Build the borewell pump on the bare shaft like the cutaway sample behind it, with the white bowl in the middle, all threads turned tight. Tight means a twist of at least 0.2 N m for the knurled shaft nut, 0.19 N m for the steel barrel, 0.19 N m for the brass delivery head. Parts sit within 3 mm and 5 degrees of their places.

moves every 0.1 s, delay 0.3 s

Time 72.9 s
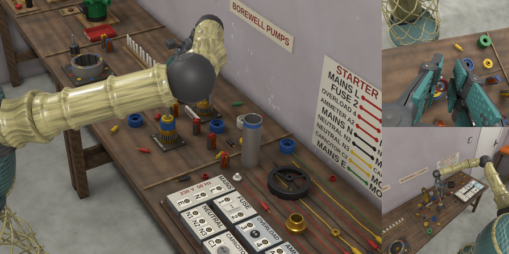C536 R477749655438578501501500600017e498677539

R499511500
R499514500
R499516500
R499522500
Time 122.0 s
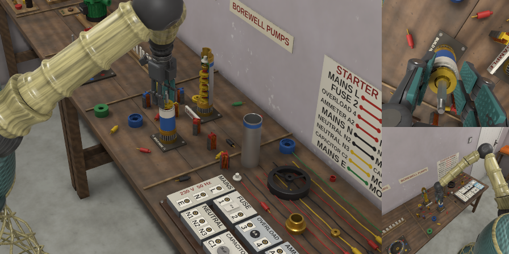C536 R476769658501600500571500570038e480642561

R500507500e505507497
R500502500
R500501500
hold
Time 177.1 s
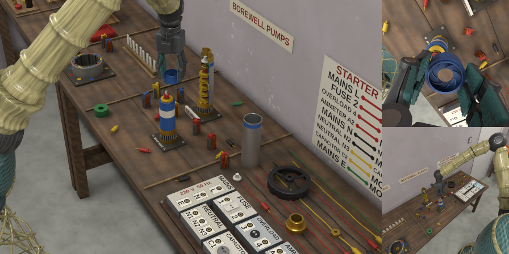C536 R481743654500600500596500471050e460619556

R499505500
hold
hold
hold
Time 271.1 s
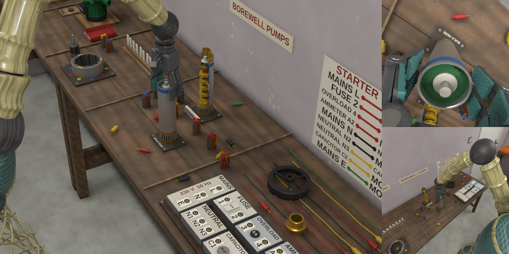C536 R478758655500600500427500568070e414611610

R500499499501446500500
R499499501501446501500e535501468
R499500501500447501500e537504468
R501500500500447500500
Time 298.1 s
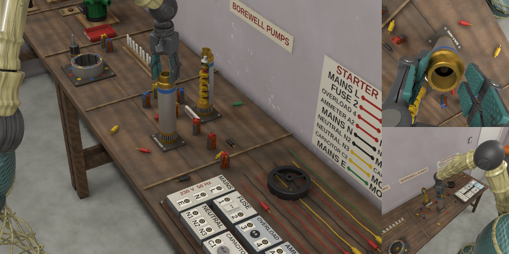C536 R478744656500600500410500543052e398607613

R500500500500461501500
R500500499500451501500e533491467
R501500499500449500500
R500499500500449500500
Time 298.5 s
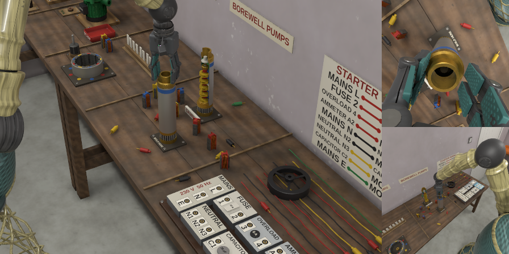C536 R478744655500600500405500532052e400607611

R499499501500449501500e536498465
R500499501501449501500
R501500499501449501500
R500500499500449500500
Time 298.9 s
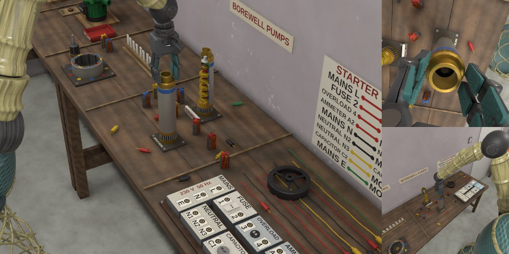C536 R478744655500600499414500449052e414604597

R499500501500449500500e536507469
R499499501500449500500
R500500500500449501500
R500500500500448501500e538516470
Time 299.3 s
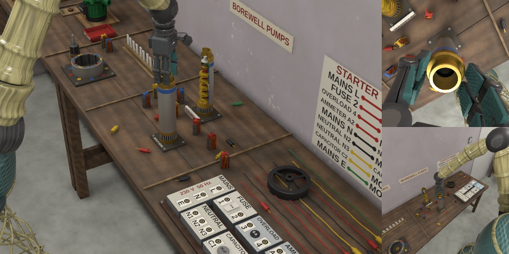C536 R478744655500600500475500403052e429605583

R500500501501449500500
R499500500500449500500
R499500500500449501500e534522474
R500499501500449501500
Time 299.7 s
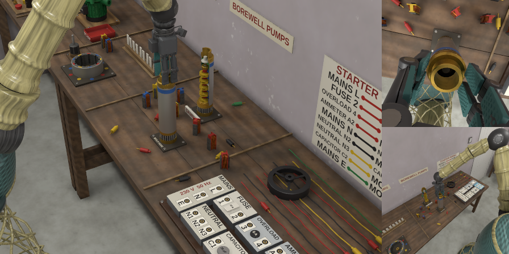C536 R478744655500600500542500409052e445610570

R501500500500449500500e532525477
R500500500500449500500
R499500500500449501500
R499500500500449501500e525526483
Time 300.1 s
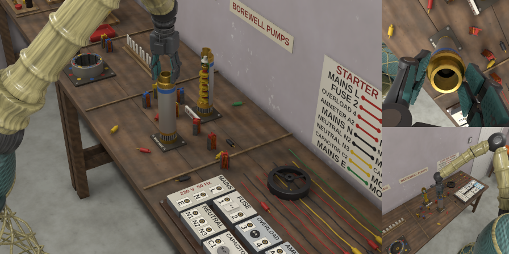C536 R478744655500600500597500474052e459619558

R499500500501449500500
R500501500501449500500
R499500500500448500500e520525488
R499500501500449500500
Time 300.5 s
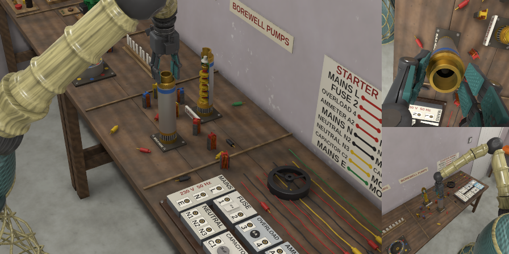C536 R478744655500600500587500549052e471630550

R500500501500449501500
R500500500500448501500e515522492
R499500500500449500500
R500500500500449500500e513520494
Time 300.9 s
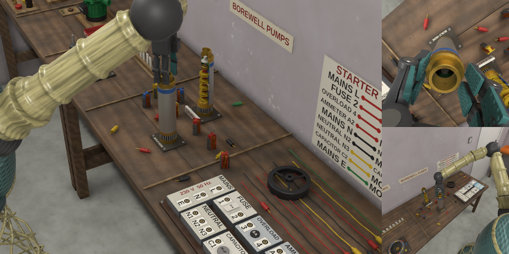C536 R478744655500600500527500596052e479640545

R499499500500449500500
R500500500500449500500e511519495
R499500501500448500500
R500500501500448501500
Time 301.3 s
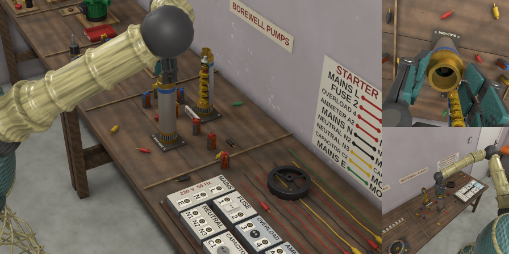C536 R478744655500600500451500587052e485649542

R499500500500450501500e508517496
R499500500500466500500
R500500500500487500500
hold
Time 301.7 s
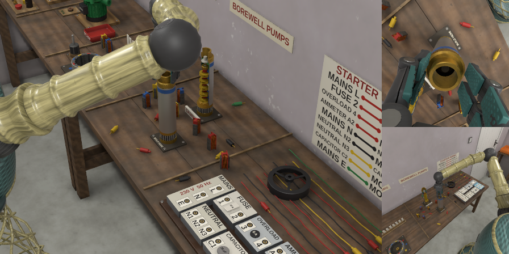C536 R478744655500600500404500527052e489656540

R499500500500500500500
R499500500500500500460
R500500500500500500460
R500500500500500500460
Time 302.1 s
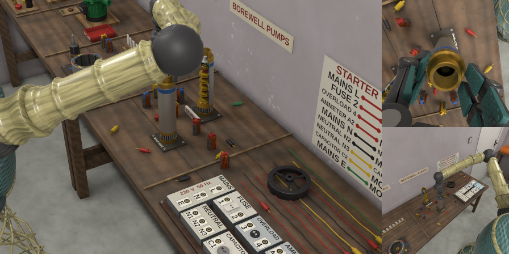C536 R478744655500600500400500507052e491659539

R499500500500500500490
R499500500500502500490
R499500500500518500490
R499500500500538500500e495489502
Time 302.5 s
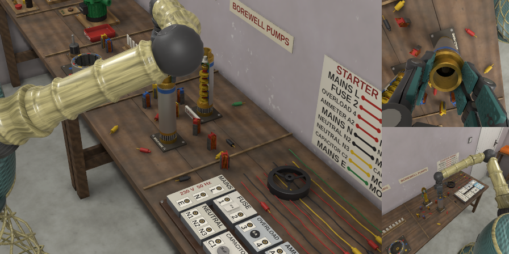C536 R478744655500600500400500507040e491659539

R499500501500549500500
R499500501500551500500e492485504
R499500501500552500500
R498500501500552499500e490483505
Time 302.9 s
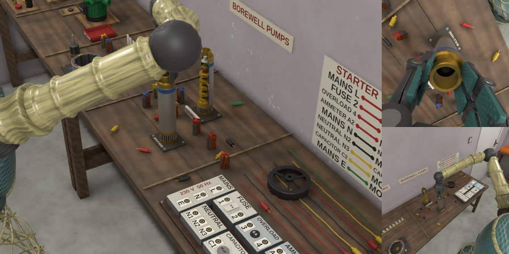C536 R478744655500600500410500543040e490657540

R498500501500552499500
R498500501500552500500
R498500501499551500500e487479508
R498500501499551500500
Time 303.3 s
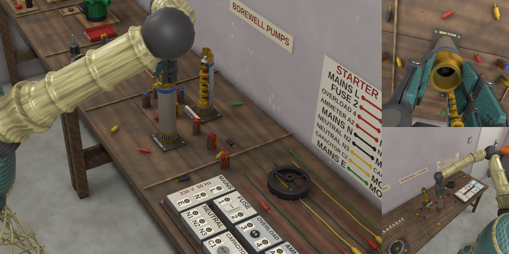C536 R478744655500600500467500594040e486650541

R498500501499552500500e485479510
R498500502499552500500
R498500502499552500500
R498500502500552500500e480476514
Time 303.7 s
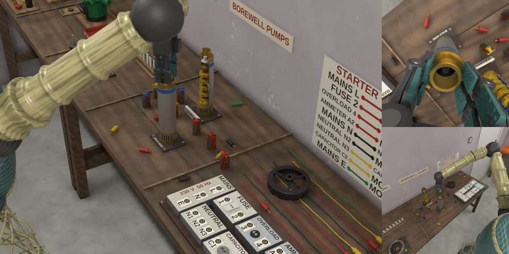C536 R478744655500600500534500594040e480641544

R498500502500552500500
R499500502500551500500
R499500502500552500500e475476519
R499500502500552500500
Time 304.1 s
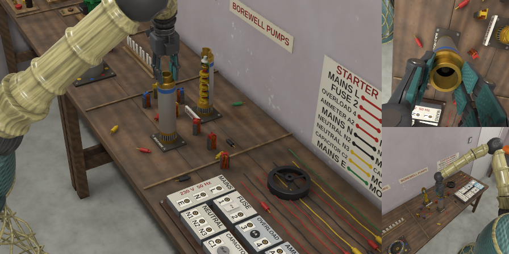C536 R478744655500600500591500542040e472631549

R499500502500551500500
R499500502499551500500e469478525
R499500502499552500500
R499501502500552499500e465481528
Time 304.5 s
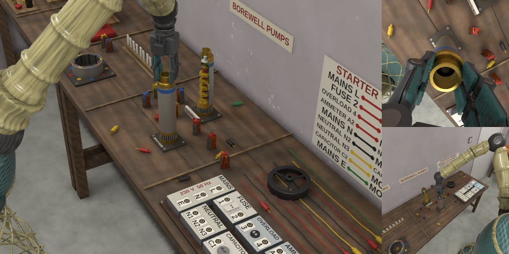C536 R478744655500600500594500466040e461620557

R499501502499552499500
R499501501499551499500
R499501501499551499500e463486533
R499501501498552499500
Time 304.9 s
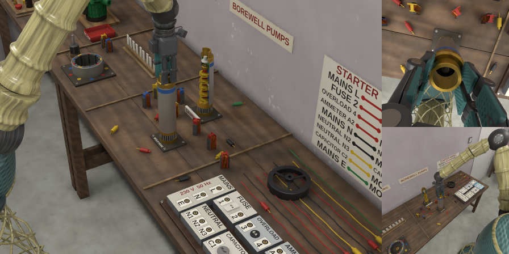C536 R478744655499600501533501406040e447611567

R499501501498551500500
R499501501498551500500e465496533
R499501501498551500500
R499501500499552500500
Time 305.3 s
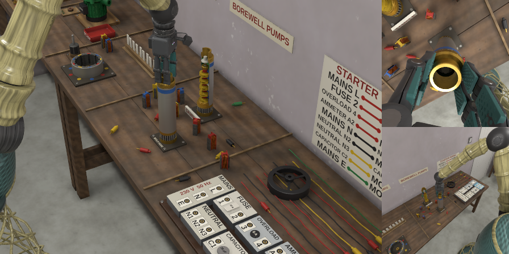C536 R478744655500600501456501410040e432605581

R499501500499552500500
R499501500499551500500e467505534
R498501500499551500500
R498501500499551500500
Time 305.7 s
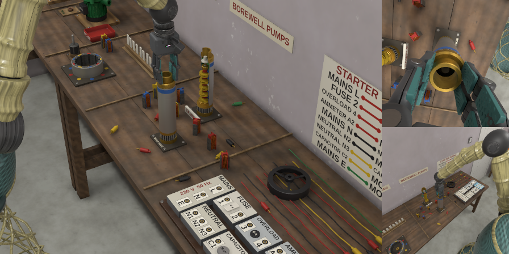C536 R478744655500600501406501467040e416604595

R498501500499550500500e477509526
R498501500499547500500e491504511
R498501500500535500500e497502504
R498501500500516500500
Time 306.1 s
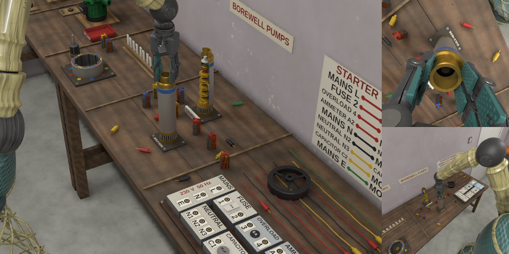C536 R478744655500600500410500543040e402606610

hold
R498501500499500500500
hold
hold
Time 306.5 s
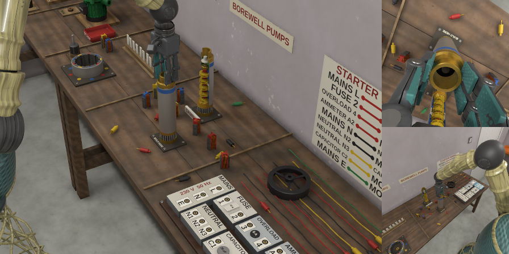C536 R479744655500600501434500575040e399607612

R498501500499499500512
hold
hold
hold
R500500500500488501500
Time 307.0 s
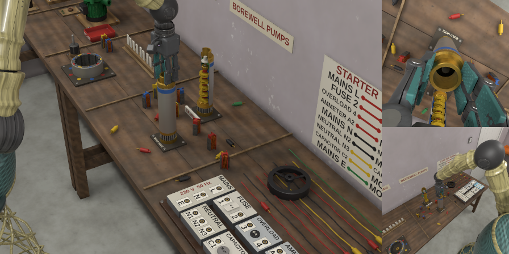C536 R478744655500600501435500576042e399607612

R500500500500467501500e523492477
R500500500500453500500
R500500499501449500500e534492466
R499499500501449501500
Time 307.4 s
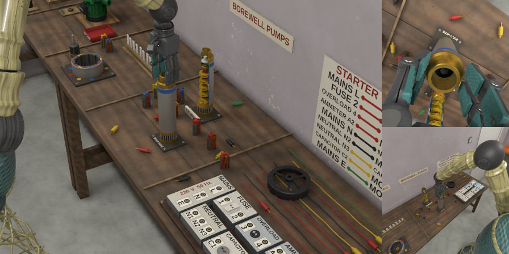C536 R478745655500600500429500571052e400607612

R500499501500449501500e536497466
R501500500500448500500
R500500500500448500500
R499499500500449500500e536504467
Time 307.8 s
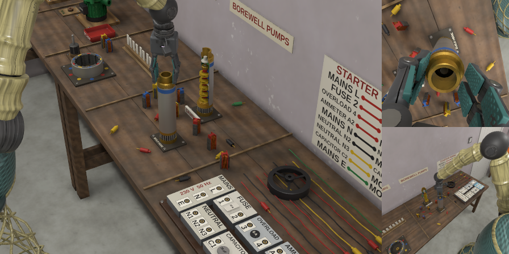C536 R478745655500600500401500514052e414604598

R499499500501450501500
R500500500500449501500
R501501500500449501500
R500500501500449500500e536515470
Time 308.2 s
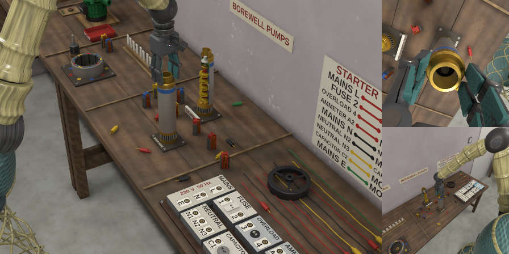C536 R478744655501600500427500432052e429605583

R499499500500449500500
R500500499500449501500
R500500500500449501500e535522473
R499500501501449500500
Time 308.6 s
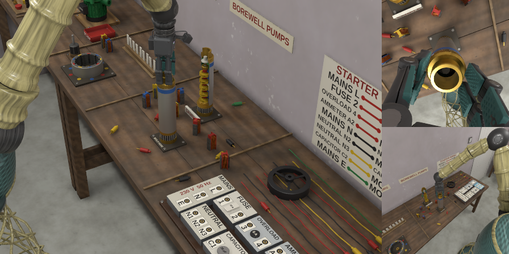C536 R478745656500600500497500400052e445610570

R499500500501449500500
R500499500500449500500e530525480
R500500501500449500500
R500501501500448501500
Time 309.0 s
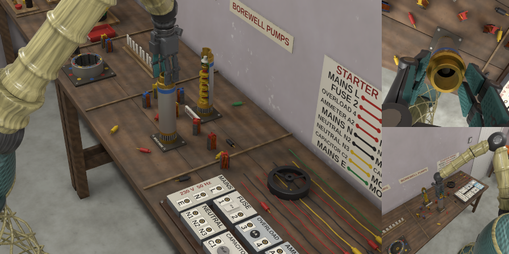C536 R478745655500600500560500420052e459619559

R499500500500449501500e523526485
R499500500500448500500
R500500500500449500500e520525488
R500500501500448500500
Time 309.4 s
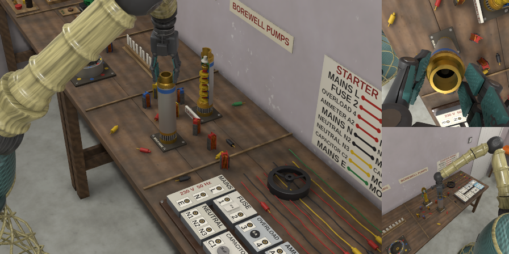C536 R478745655500600500600500496052e471629551

R500500500500448500500e517523490
R499500500500448500500
R499500500500449501500
R499500500500449501500e513521493
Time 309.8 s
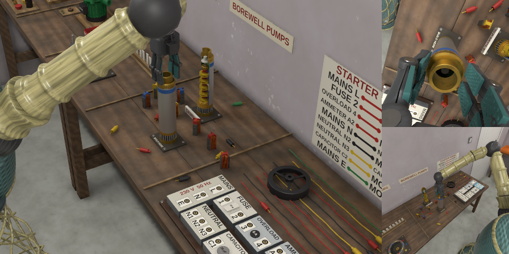C536 R478745655500600500574500568052e479640545

R499500501500448500500
R500500500500449500500e510519495
R499500501500449500500
R500500500500448500500
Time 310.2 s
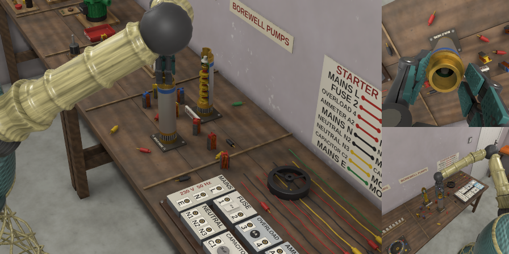C536 R478744655500600500504500600052e485649542

R500500500500448501500e509517495
R499499500500448501500
R500500500500449500500e508516497
R499500500500460500500
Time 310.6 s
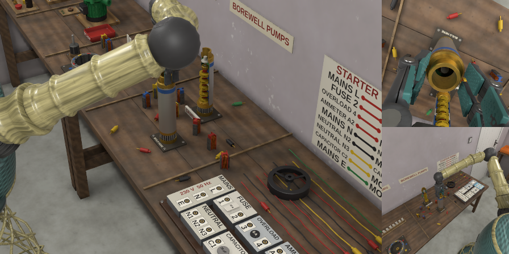C536 R478745655500600500432500574052e489656540

R499500501500481500500
hold
R499500500500500500500
hold
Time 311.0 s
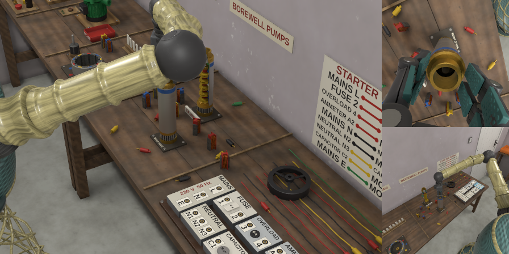C536 R478745655500600500401500511052e492663539

R500500500500500500460
R500500500500500500460
R499500500500500500460
R499500500500500500461
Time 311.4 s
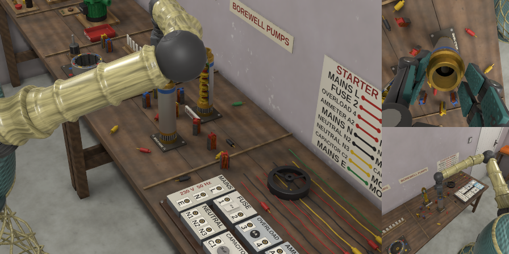C536 R478745655500600500400500507052e493663539

hold
hold
R499500500500512500500
R499500500500533500500
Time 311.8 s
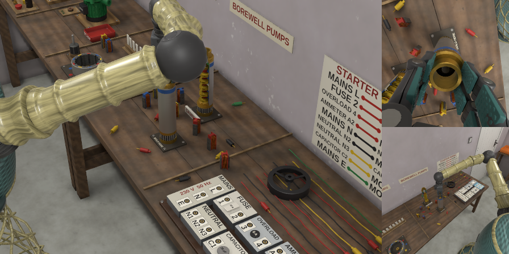C536 R478745655500600500400500507039e493663539

R499500500500547500500e495489502
R499500501500551500500
R499500501500551500500
R499500501500552500500e492485504
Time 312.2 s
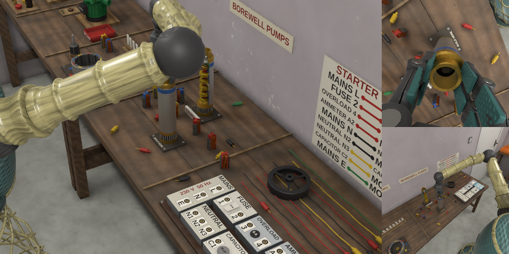C536 R478745655500600500404500529039e491661539

R498500501500552500500
R498500501500551500500e491484505
R498500501500551500500
R498500501500551500500e488481507
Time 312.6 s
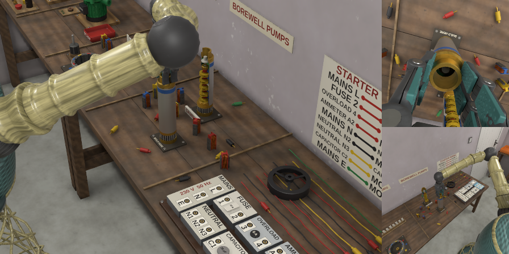C536 R478745655500600500461500592039e488655540

R498500501499552500500e488481508
R498500501499552500500
R498500502499552500500e485478511
R498500502499551500500
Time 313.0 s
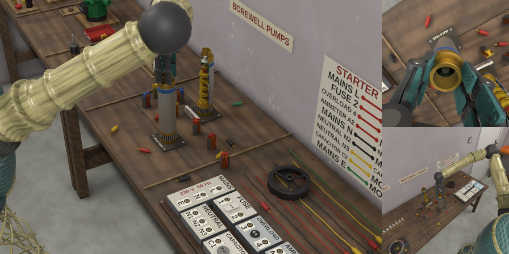C536 R478745655500600500536500593039e484647542

R498500502499551500500e483478512
R498500502500552500500
R499500502500552500500
R499500502500552500500e478476516
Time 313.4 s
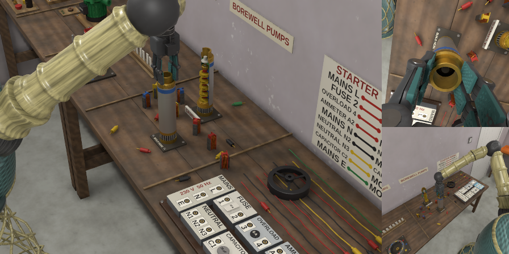C536 R478745655500600500587500549039e478637546

R499500502500552500500
R499500502500552500500e473476520
R499500502500551500500
R499501502499551499500e470477524
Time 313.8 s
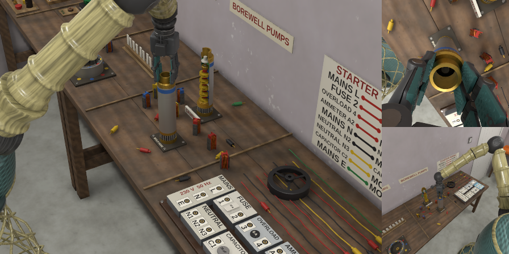C536 R478745655500600500593500464039e469627552

R499501502499551499500
R499501501499551499500
R499501501499551499500e465480530
R499501501499552499500
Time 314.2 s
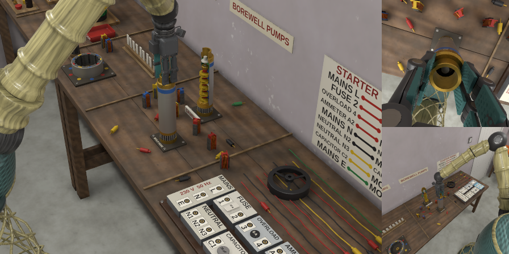C536 R478745655499600501541501409039e457617560

R499501501499551500500
R499501501499551500500e464489532
R499501501498551500500
R499501501498551500500e464494534
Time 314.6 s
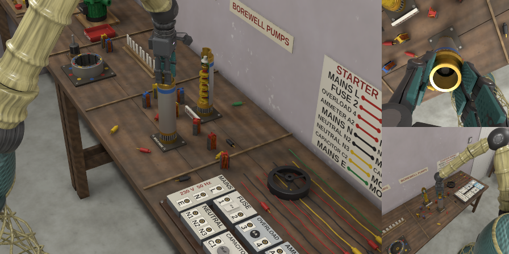C536 R478745655500600501464501407039e442608572

R499501501498551500500
R499501500499551500500e466498533
R499501500499545500500
R498501500499535500500
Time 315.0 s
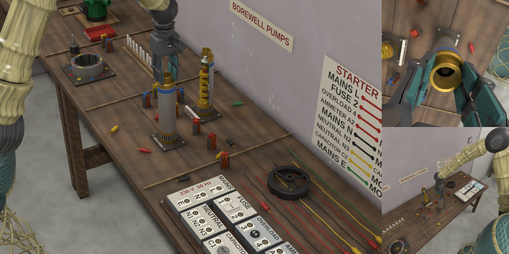C536 R478745655500600501409500459039e427604585

R498501500499528500500
R498501500499526500500e483503517
R498501501500521500500
R498501501500512500500
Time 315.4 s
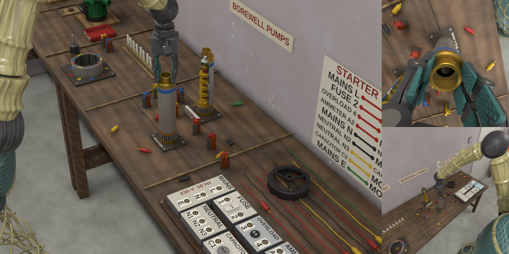C536 R478745655500600500402500518039e414604598

hold
hold
R498501500500509500500
R498501500500514501500
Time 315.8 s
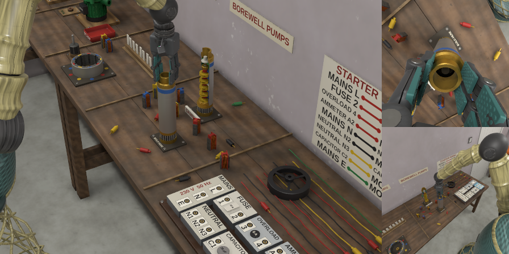C536 R478745655500600500408500538040e409605602

R498501500500510501500
hold
hold
R498501501500507500500
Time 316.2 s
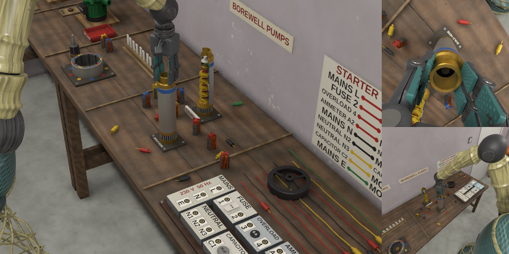C536 R478745655500600500414500550039e407605604

R498501501500513500500
R498501501499510500500
hold
hold
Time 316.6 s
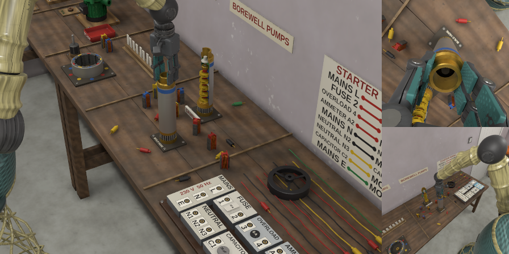C536 R478745655500600500418500557039e406605606

R498500501500501500517
hold
R499500500
hold
